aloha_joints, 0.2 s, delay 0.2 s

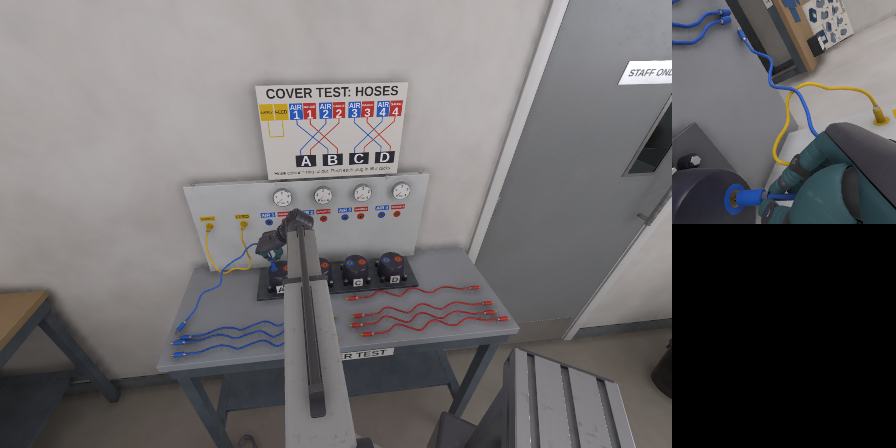R joints 56 87 178 39 -68 -103, 548 -540 979, 20 -33 -92, 86 51 0, 11, tips 22 40 122, 22 57 122, 4 74 123, -12 74 119, -28 75 108. Torso joints 699. Base. Head -64 35. Camera -9 90 1696, 35 -74 -58, -90 -43 0
[0.970, 1.526, 0.178, 0.676, -1.181, -1.792, 0.12, 0.022, 0.040, 0.122, 0.022, 0.057, 0.122, 0.004, 0.074, 0.123, -0.012, 0.074, 0.119, -0.028, 0.075, 0.108, 0.699, 0.000, 0.000, 0.000, -1.123, 0.615]

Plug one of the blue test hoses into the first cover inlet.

[0.971, 1.521, 0.178, 0.676, -1.179, -1.794, 0.00, 0.022, 0.045, 0.120, 0.021, 0.050, 0.120, 0.004, 0.074, 0.122, -0.013, 0.073, 0.119, -0.028, 0.076, 0.108, 0.699, 0.000, 0.000, 0.000, -1.123, 0.615]
